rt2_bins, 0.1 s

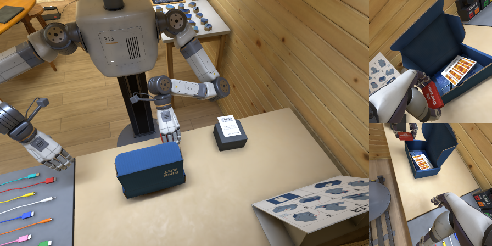R 419 -314 958, -35 -13 -93, 72 60 -35, 96, tips 15 -12 123, 21 106 124, 4 106 125, -13 107 122, -28 103 103. L 452 83 919, 5 1 -100, -100 0 -5, 66, tips 14 -7 124, 21 -89 125, 4 -88 125, -12 -88 122, -28 -86 109. Base. Camera 919 12 1646, -58 18 -80, 28 96 2

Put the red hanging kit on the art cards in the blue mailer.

0 128 128 128 128 128 128 0 128 128 128 128 128 128 128 128 128 128 128 128 128 128 128 136 111 127 128 128 128 120 128 128 128 128 128 128 128 128 128 128 128 128 128 128 128 128 128 128
